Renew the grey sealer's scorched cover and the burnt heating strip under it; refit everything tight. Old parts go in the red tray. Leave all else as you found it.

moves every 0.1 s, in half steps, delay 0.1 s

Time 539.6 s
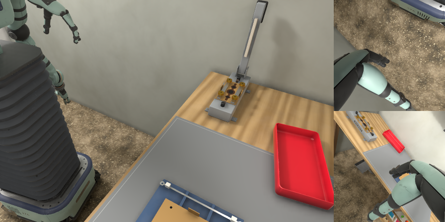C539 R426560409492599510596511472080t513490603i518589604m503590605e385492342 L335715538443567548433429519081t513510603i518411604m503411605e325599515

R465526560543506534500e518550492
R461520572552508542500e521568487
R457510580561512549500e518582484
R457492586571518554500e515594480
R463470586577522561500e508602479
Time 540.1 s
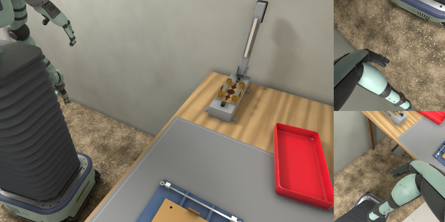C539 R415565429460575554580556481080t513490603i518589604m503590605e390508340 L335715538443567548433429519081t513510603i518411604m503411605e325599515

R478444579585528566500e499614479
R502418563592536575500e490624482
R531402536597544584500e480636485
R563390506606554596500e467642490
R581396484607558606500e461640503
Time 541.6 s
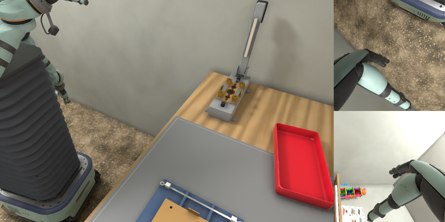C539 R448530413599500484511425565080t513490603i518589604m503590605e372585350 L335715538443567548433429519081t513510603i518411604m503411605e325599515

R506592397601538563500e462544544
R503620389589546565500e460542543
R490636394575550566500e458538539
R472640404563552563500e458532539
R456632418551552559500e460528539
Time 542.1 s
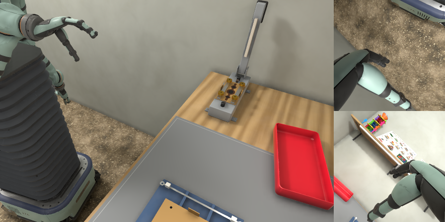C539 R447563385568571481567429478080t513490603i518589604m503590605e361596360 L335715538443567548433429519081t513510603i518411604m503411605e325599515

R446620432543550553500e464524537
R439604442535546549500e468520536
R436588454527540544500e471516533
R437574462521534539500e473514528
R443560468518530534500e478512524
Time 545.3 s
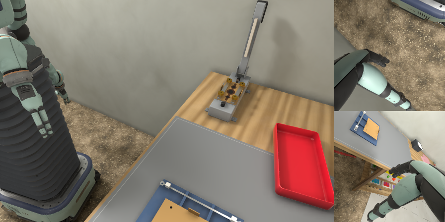C539 R417605364500600500556500417080t513490603i520589604m505590605e345605374 L335715538443567548432429519081t513510603i518411604m503411605e325599515

B524508512
B531511516
B537513519
B543515522
R500498500 B549518525
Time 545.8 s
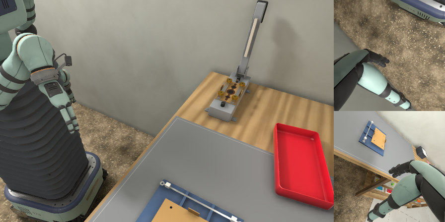C539 R436605369500600500560500420080t513490603i520589604m505590605e363605375 L345715539441567545432429515081t513510603i518411604m503411605e336599516

B553520528
B557521530
B561522531
B563523532
B565524534
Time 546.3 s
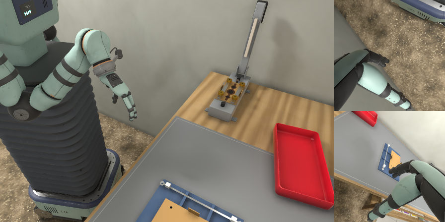C539 R474605384500600500569500427080t513490603i520589604m505590605e401605382 L366715543436567538430429508081t513510603i518411604m503411605e360599519

B566524534
B566524534
B565524533
B563524533
B560523531
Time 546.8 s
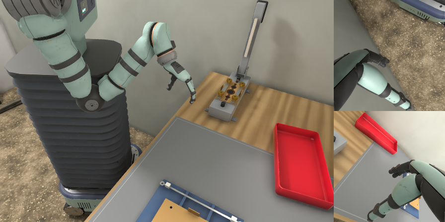C539 R519605406500600500577500437080t513490603i520589604m505590605e446605396 L390715550432567530430429499081t513510603i518411604m503411605e387599526

B557521529
B553519527
B548517525
R495496497500500500500 B542515522
B536513519
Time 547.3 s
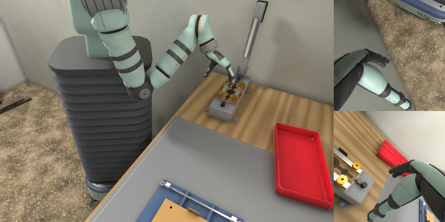C539 R554605431500600500584500446080t513490603i520589604m505590605e483605412 L410715559429567522431428491081t513510603i518411604m503411605e410599534

B530511515
B523508511
B515505508
B507502504
hold
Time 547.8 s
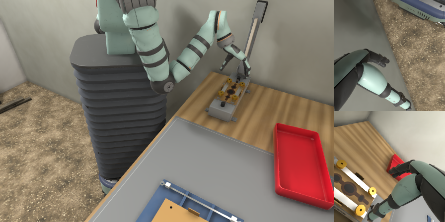C539 R570605444500600500587500450080t513490603i520589604m505590605e499605421 L419715565428567518431428488081t513510603i518411604m503411605e420599540

hold
hold
hold
hold
R498508501500504500500t500503501i500494501m500497500
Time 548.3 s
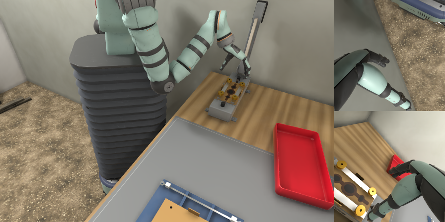C539 R569605443500600500587500450080t513490603i520589604m505590605e500605421 L419715564428567518431429487081t513510603i518411604m503411605e420599540

R492514501500506500500t500508501i500488501m500491500
R489516499500506500500t500511501i500486501m500488500
R491516499500508500500t500512500i500488500m500488500
R491518499500508500500t500511500i500489500m500488500
R492518501500506500500t500511500i500489500m500488500
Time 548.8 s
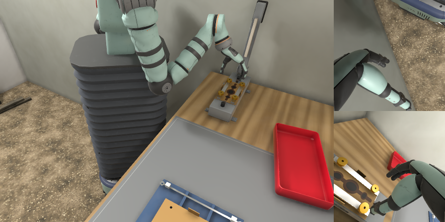C539 R568609444500600500584500446063t513500605i520574606m505578605e497606421 L419715564428567518431429487081t513510603i518411604m503411605e420599540

R492516501500506500500t500513500i500490500m500488500
R491516499500508500500t500511500i500495500m500493500
R491518499500508500500t500504500i500497500m500495500
R492518501500506500500t500503500m500497500
R492518501501506502500t500503499i500496499m500497499
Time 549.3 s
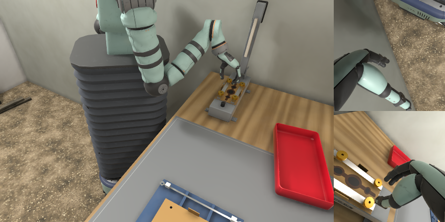C539 R565615444500600499580500440035t513516605i520562606m505564605e494607420 L419715564428567518431429487081t513510603i518411604m503411605e420599540

R491516499501508502500t501516496i499491498m500492497
R492516501500508500500t500503500i500498500m500498500e492502494
R492518501500508500500t500497501i501503501m500501501
R492518501500506500500i501505501
R494518500502506499500
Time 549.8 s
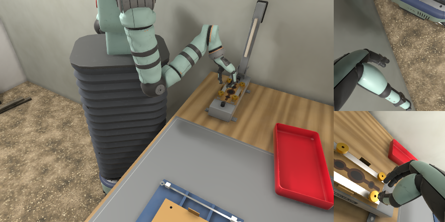C539 R563620444500600500575500434027t513520604i520559605m505560605e490607419 L419715564428567518431429487081t513510603i518411604m503411605e420599540

R496518499500506500500
R497518499500506500500
R500518500
R501520497500504500500
R501522497
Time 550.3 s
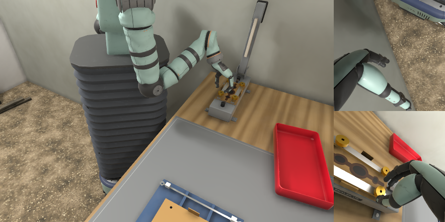C539 R562626445500600500572500431031t513517605i520561605m505561605e489608418 L419715564428567518431429487081t513510603i518411604m503411605e420599540

R499520498
R499510498
R500502500
hold
hold
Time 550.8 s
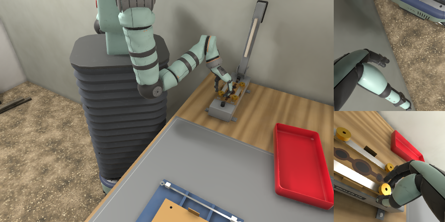C539 R562630444500600500571500430031t513517605i520561605m505561605e489608417 L419715564428567518431429487081t513510603i518411604m503411605e420599540

R499498498500498500500t500504500i500497500m500497500
R499498498500496500500t500506500i500495500m500495500
R500498500500494500500t500506500i500495500e505498484
R500498500500490500500t500505500i500495500m500495500
R499498498503482501500t501512496i499494498m500495498
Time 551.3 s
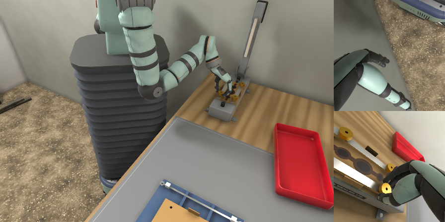C539 R562630444500600499574500433021t513523605i520556605m505557605e489607415 L419715564428567518431429487081t513510603i518411604m503411605e421599540

R499498498503474501500t502526490i498488496m500488495
R500498500500456500500t503528487i498487495m499487493
R502498499500438500500t502527488m499487494e532476394
R501496497500414500500t501525489
R501496497502396499500t500527487i498488496m500486494
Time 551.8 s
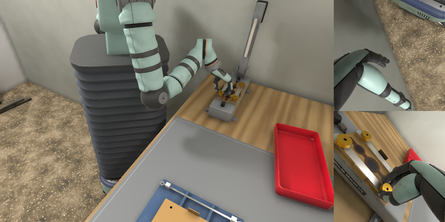C539 R562630445500600500595500469014t516527604i520553604m504555604e493605398 L419715564428567518431429488081t513510603i518411604m503411605e421599540

R503498497503388501500t500529485i498488495m501485493
R503496497501386502500t499528487i498489496m501486494
R503496497501386502500t499525488i498490496m501487494
R504498499503386501500t498524489i499491497m500488495
R504498499503388501500t497521491i499493498m500489496
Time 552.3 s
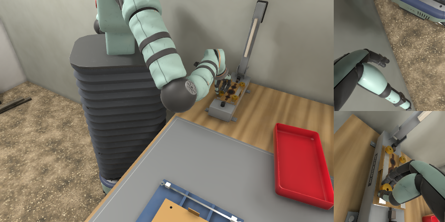C539 R561630445499600499573501568014t516527604i519552604m505555604e510579365 L419715564428567518431429487081t513510603i518411604m503411605e420599540

R506496498503392501500t497519492i499495498m500491496
R508496499503392501500t497518493i499496499
R509496501502390499500
R508496504502386499500t497521492i499493498m499489496
R506496504503384501500t497522491i499491497
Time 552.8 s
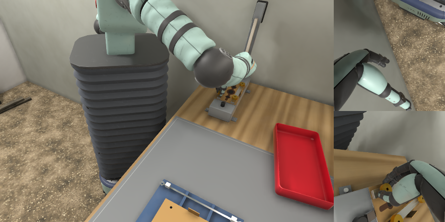C539 R561630444500600499479501598016t515526604i520553604m506556604e529560365 L419715564428567518431429487081t513510603i518411604m503411605e420599540

R504496507501386502500t497523490m499488495
R505496509500386500500
R503496508500384500500t497523490
R501494508500388500500
R501494510500402500500
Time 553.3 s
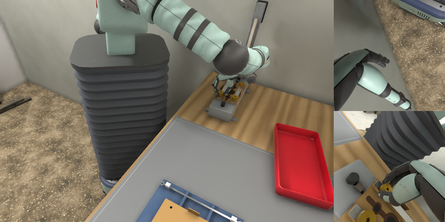C539 R562630443500600500404500528015t515526603i520552604m505556604e543561384 L419715564428567518431429487081t513510603i518411604m503411605e420599540

R499496509500422500500
R499496509500454500500
hold
R496494508499496498500
hold
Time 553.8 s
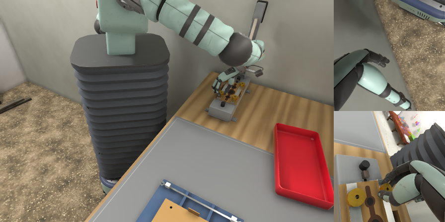C539 R562630443499600500402499482015t515527603i521553604m505556604e548561395 L419715564428567518431429487081t513510603i518411604m503411605e420599540

hold
R498496507500506500500t496518493i498493498m500490496
R497498505500516500500t498507498i499497499m500496499
R497496505500536500500t500499500i500501500m499500500
R497496505500558500500m500501500
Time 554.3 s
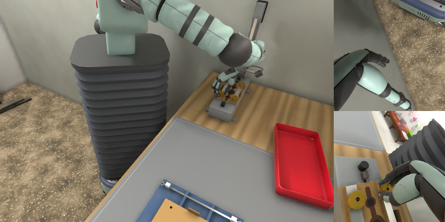C539 R562630443500600500400500496017t515525604i521553604m505557605e547561393 L419715564428567518431429487081t513510603i518411604m503411605e420599540

R497498505500582500500t500499500i500502500m500502500
R499498503500600500500t500499500i500502500m500502500
R500498500500608500500t500499500m500502500
R499498498500610500500i500501500m500500499
R499496498500610500500m500499500
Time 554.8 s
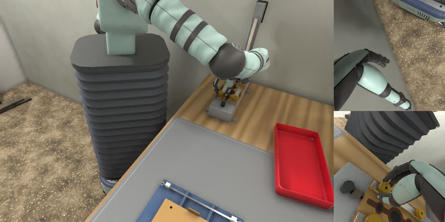C539 R562630444500600499428500569023t515523604i521557605m505559605e540562380 L419715564428567518431429487081t513510603i518411604m503411605e420599540

R498496501502610499500
R500498500499610498500
R498498501499608498500
R497498503502604499500e445522468
R495498504502602499500
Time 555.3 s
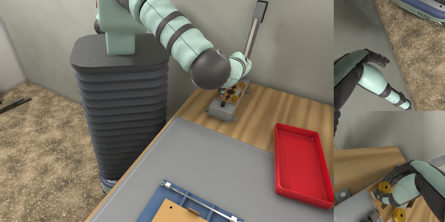C539 R562630443499600499522502597023t515523604i521558605m505558605e527560363 L419715564428567518431429487081t513510603i518411604m503411605e420599540

R499498503499606498500t500498500e422590505
R503496501499610496500
R504496499499612496500t499498500m500501500
R503496501499612496500i499501500
R503498501499612496500t499499500
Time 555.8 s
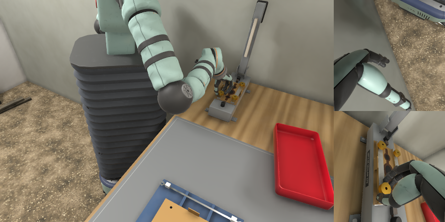C539 R562630444499600501594501534025t514520604i521558605m505559605e508582367 L419715564428567518431429487081t513510603i518411604m503411605e421599540

R502498499497610499500i499502500
R500498500496594499500t499499500
R498498501496574499500
R498498501496544499500e480524572
hold
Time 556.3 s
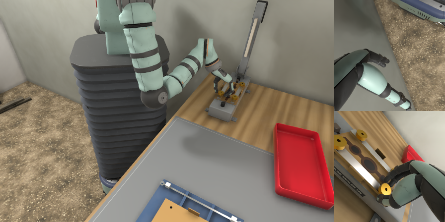C539 R562630444499600501588501452027t513519604i520560605m505559605e493605399 L419715564428567518431429488081t513510603i518411604m503411605e421599540

hold
R499498498500500500500
Rt500501500i500499500m501499500
R500498500500498500500t500504500i500497500m501496500
R500498500500496500500
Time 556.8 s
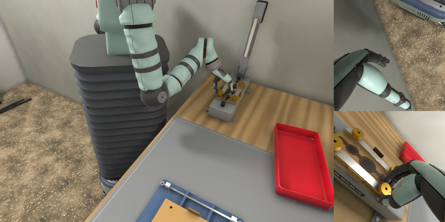C539 R562630444500600500586500450027t513519604i520559605m505559605e492606403 L419715564428567518431429487081t513510603i518411604m503411605e421599540

R502496499500494500500i500496500m500496500
R501498497500492500500t500498500
R499498498500484500500t500506499m499497499
R500498500500474500500t503528489i498488496m499488494
R500498500500460500500t506544474i497478490m499479488
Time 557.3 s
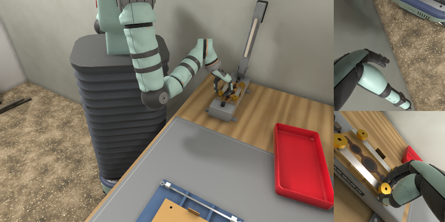C539 R562630444500600500591500459020t513522604i520555605m505555605e493605399 L419715564428567518431429487081t513510603i518411604m503411605e421599540

R502498499500444500500t508547467i497475488m499476486e537456408
R504496499500422500500t507545469
R504496499503402501500t504542473i496477490m501478489
R502496499503394501500t501539476i498479491m501481490
R501496502501392502500t498534482i498483493m501485493
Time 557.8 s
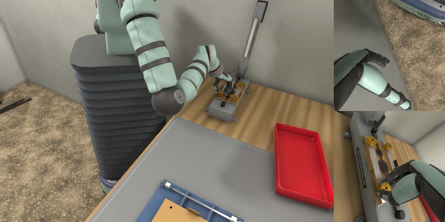C539 R562630444500600500593500537014t517526603i521553605m504551604e507584369 L419715564428567518431429487081t513510603i518411604m503411605e421599540

R501498502501392502500t497528487i496487495m501488494
R499498503503394501500t496521492i497490497m501491496
R500498500503394501500t496514496i499494499m500493498
R504498499501394502500t497508498i499497500m500495499
R506498498500396500500t499507498i499498499m500495498
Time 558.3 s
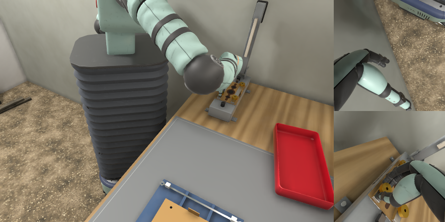C539 R561630444500600499528501596017t512525604i520554605m505555605e523562361 L419715564428567518431429487081t513510603i518411604m503411605e421599540

R504496501502394499500i499496499m500494498
R503496501503392501500t499509498i499494498m500493498
R501496502501392502500t500517495i498490497m500490496
R501496502501392502500t502527489i498485495m499485493
R501498502500392500500
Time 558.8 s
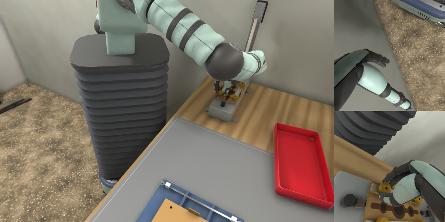C539 R562630444500600500434500576017t512525604i520555605m505554605e536560373 L419715564428567518431429487081t513510603i518411604m503411605e421599540

R500496500500392500500t502525489i498487495
R500496500498394501500t502523490m500486494
R501496502497408499500t502521492i497489496m501487495
R498496501499428498500t502519493i498490496m501488495
R500496500500458500500t501517494i498490497m500489495
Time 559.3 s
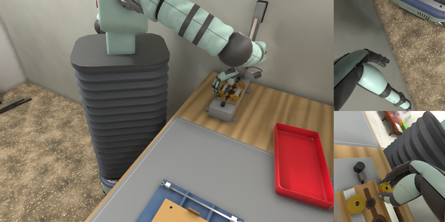C539 R562630444500600500400500493016t512525604i520554605m505554605e547560392 L419715564428567518431429487081t513510603i518411604m503411605e421599540

R500496500500484500500t501516494i498491497m500491496
Rt501515495i498492497
hold
Rt501513496i499493498m500492497
R499498498498508501500t500505499i499497500m500497499
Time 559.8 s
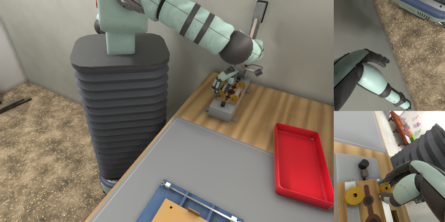C539 R562630444500600501402500480017t512525604i520554605m506555605e549560395 L419715564428567518431429487081t513510603i518411604m503411605e421599540

R499498498500518500500t500499500i500501500m499500500
R499498498500536500500t500499500i500501500m500501500
R499498498500556500500t500498500i500502500m500502500
R500498500500578500500t501498500i500502500m500502500
R500498500500596500500t501497500i500503500m500502500
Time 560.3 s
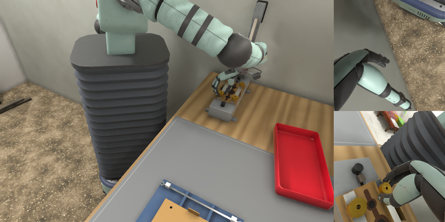C539 R562630444500600500401500515022t511522604i521557605m506557606e547560391 L419715564428567518431429487081t513510603i518411604m503411605e421599540

R499496498500606500500
R497496499500608500500t500499500i500501500
R497496499500608500500t500499500m500501500e450490426
R497498499500608500500
R500498500499608498500
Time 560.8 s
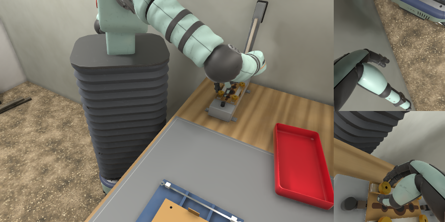C539 R562630443499600499459501591026t512520604i521559605m506559606e535560372 L419715564428567518431429487081t513510603i518411604m503411605e420599540

R500498500501608497500
R494498502502604499500e446518463
R493498504502602499500
R499498503501604497500e423588496
R501498502501608497500
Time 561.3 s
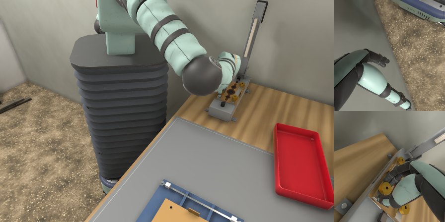C539 R561630444498600499553502585027t512520604i521559605m506559605e522563361 L419715564428567518431429487081t513510603i518411604m503411605e420599540

R502496499499610498500
R502496499499610496500
R503496501497610497500
R501496502497608499500
R498498501497594499500
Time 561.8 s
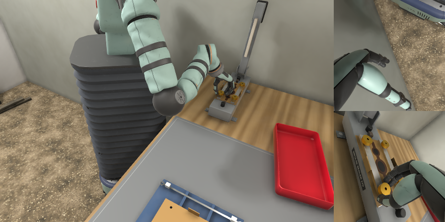C539 R562630444499600501600501499027t512520604i521559605m506559605e504591375 L419715564428567518431429487081t513510603i518411604m503411605e420599540

R498498501497576499500
R498498501496548499500
hold
hold
hold
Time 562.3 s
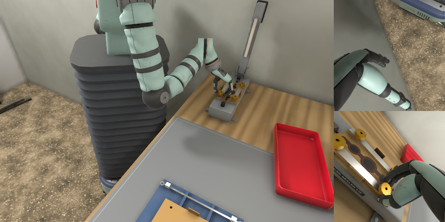C539 R562630444500600500588500453027t512519604i521559605m506559605e494605399 L419715564428567518431429488081t513510603i518411604m503411605e420599540

R500498500500500500500
R500498500t501503501i499496501m500495500
R502498499500498500500t501504501
R502498499500494500500t500504500i500495500m500495500
R500498500500492500500t500503499i500497499m500498499
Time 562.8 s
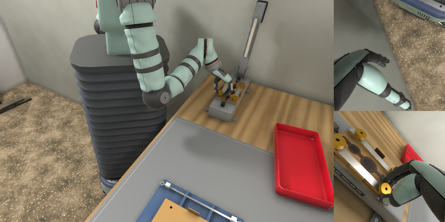C539 R562630444500600500589500455021t513521605i520555606m505555606e495605398 L419715564428567518431429487081t513510603i518411604m503411605e420599540

R500498500500488500500t501512497i499494498m500495498e509490476
R500498500500482500500t502520494i498491497m499491496
R501496497502470499500t503525491i498488496m499489495
R501496497502454499500t502523491
R502496499500436500500t502524490i499488496e542442406
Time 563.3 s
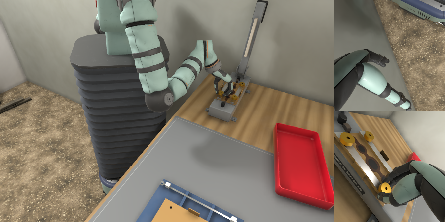C539 R562630444500600500596500473017t514524604i519554605m505553604e497601391 L419715564428567518431429487081t513510603i518411604m503411605e421599540

R502496499500414500500t501526489i499487495m500489495
R502496499501400502500i498487495
R502496499501394502500t500523491i498488496m500490496
R500498500503392501500t500520492i498490496m500491496
R500498500503392501500t500518494i498492497m500493497
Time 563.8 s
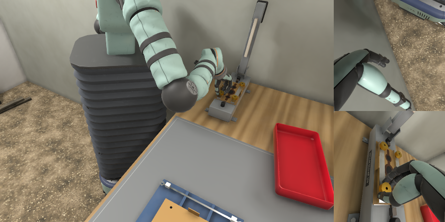C539 R562630444500600499583501556016t514524604i520553605m505553605e510579366 L419715564428567518431429487081t513510603i518411604m503411605e421599540

R500496500503396501500t500516495i498493498
R501496497501400502500
R505496496501400502500t501517494i499491497
R504496499503398501500t501518494i499489497m500491496
R503496501503394501500t500519493i498487496m500489496
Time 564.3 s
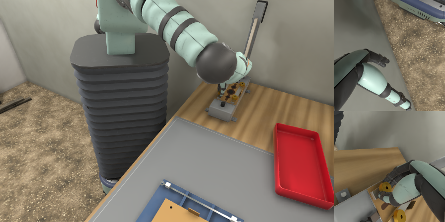C539 R562630444500600499501501600016t514525604i520555605m504554605e529556364 L419715564428567518431429487081t513510603i518411604m503411605e421599540

R501496502503394501500t500523491i498485495m500487495
R501496502502394499500m500488495
R501496502500392500500t500522491i498487495
R500496500498392501500t500520492i497488496m500489495
R500496500500394500500t500518493i497489496m501490495
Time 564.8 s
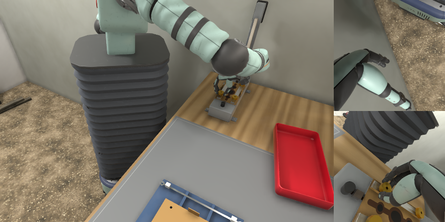C539 R562630444500600501416499555016t513525604i521554605m504554605e541559379 L419715564428567518431429487081t513510603i518411604m503411605e421599540

R500496500500398500500t500517494i498490497m501491496
R500496500497414499500t500516494
R500496500497438499500t501518494
R500496500500468500500
hold
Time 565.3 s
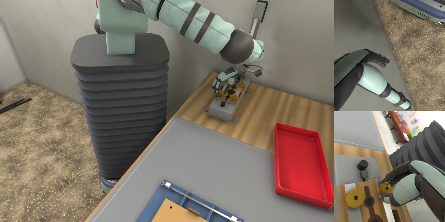C539 R562630444500600500402500482016t512525604i521554605m506555605e549559395 L419715564428567518431429487081t513510603i518411604m503411605e421599540

hold
R500496500499508498500t501511497i498494498m500493498
R500496500500518500500t500503500i500499500m500498500
R500496500500538500500t500499500i500501500m500501500
R500496500500560500500t500499500i500501500
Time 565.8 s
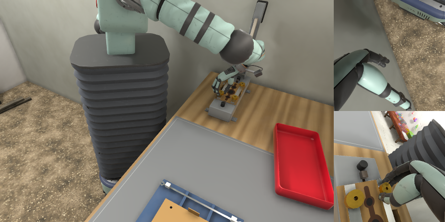C539 R562630444500600500400500490018t511524604i521555605m506556606e549559395 L419715564428567518431429487081t513510603i518411604m503411605e421599540

R497498499500582500500t500498499i500502499m500501499
R497498499500598500500t501498500i500502500m500502500e467498433
R500498500500606500500t501497500i500503500m500503500
R500496500500608500500m500502500
R497496499500610500500
